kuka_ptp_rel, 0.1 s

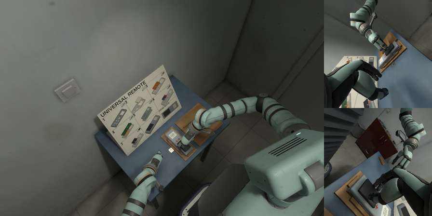R joints 44 45 -56 110 83 -62 -14, 401 -54 62, 15 2 -99, 1 100 2, 17, tips 13 24 105, 18 54 106, 4 54 105. L joints 40 59 -57 119 61 -40 3, 430 113 87, 29 -10 -95, -31 93 -19, 30, tips 12 -17 104, 18 -61 106, 4 -60 105. Torso joints 271. Base. Camera 165 281 1126, 39 -32 -86, -68 -73 -3

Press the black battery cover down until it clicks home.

R: PTP_REL {A1 0.79, A2 -0.29, A3 -0.37, A4 -1.15, A5 2.22, A6 -0.80, A7 -0.04}
R: GRIP(0.0)
R: SET_thumb({thumb_x 1.0, thumb_y 14.0, thumb_z -5.0})
R: SET_index({index_x 0.0, index_y -9.9, index_z -2.9})
R: SET_middle({middle_x 0.0, middle_y -5.6, middle_z -1.9})
